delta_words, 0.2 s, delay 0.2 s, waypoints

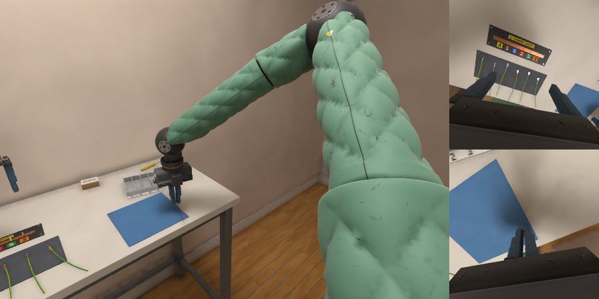R -160 481 688, 0 100 0, 89 0 46, 6. L -585 349 507, 0 100 0, 66 0 75, 110. Camera 528, 0 40 92, 100 -1 0

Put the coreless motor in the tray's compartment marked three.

R left 48 up 23 away 59 tipaway 0 close 1 L right 0 tipaway 0
